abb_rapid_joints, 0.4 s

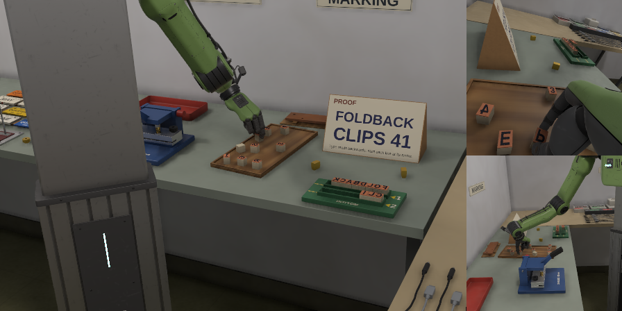R joints 6 29 68 -104 158, 315 -500 34, 9 -28 -96, -96 -29 0, 8, tips 15 30 124, 16 62 125, 7 44 67, -10 41 59. Torso joints 852. Base. Camera -1528 -8 813, 89 -20 -41, -24 -97 -6
MoveAbsJ [6.2,29.4,68.1,-104.1,157.8], vmax, fine, tool0;
g_MoveTo 8.2;
Set_thumb [15.1,29.7,124.1];
Set_index [15.8,61.7,125.5];
Set_middle [6.7,44.1,67.2];
Set_ring [-9.9,40.6,59.2];
Set_torso [852.3];
Set_base [0.0,0.0,0.0];

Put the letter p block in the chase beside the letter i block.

MoveAbsJ [7.0,30.8,72.2,-109.5,158.7], vmax, fine, tool0;
g_MoveTo 0.0;
Set_thumb [16.2,40.3,120.7];
Set_index [17.2,51.1,121.7];
Set_middle [6.7,44.1,63.5];
Set_ring [-9.9,41.6,57.1];
